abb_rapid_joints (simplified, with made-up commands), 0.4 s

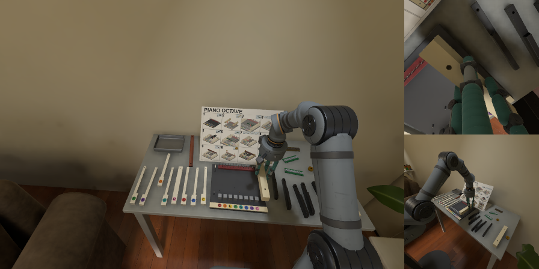R joints 46 -53 42 94 -13 52 -7, 571 -68 89, 0 0 -100, -1 -100 0, 42. Torso joints 737. Base. Camera 24 176 799, 74 6 -67, 8 -100 0
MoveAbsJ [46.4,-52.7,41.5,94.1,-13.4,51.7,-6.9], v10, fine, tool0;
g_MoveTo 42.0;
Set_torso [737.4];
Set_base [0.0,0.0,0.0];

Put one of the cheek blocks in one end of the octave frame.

MoveAbsJ [46.6,-52.9,43.0,94.2,-12.8,49.7,-6.4], v30, fine, tool0;
g_MoveTo 32.6;
